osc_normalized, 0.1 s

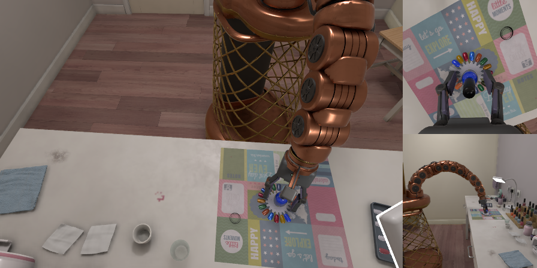R 693 -276 27, 23 -21 -95, -69 -73 0, 58. Camera 852 -503 614, -56 12 -82, 26 97 -3

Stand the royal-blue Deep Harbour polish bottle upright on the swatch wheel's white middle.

[-0.013, 0.015, 0.065, 0.000, 0.000, 0.000, -0.21]
